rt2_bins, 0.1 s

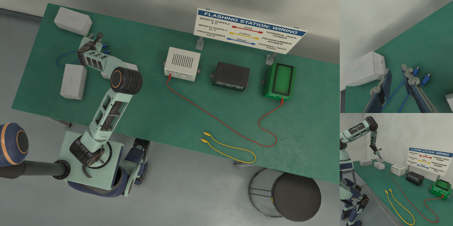R 604 179 876, 64 21 -74, -9 -94 -34, 26. Base. Camera 8 -356 2317, 20 5 -98, 22 -98 0

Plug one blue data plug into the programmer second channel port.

0 127 128 127 138 136 123 220 128 128 128
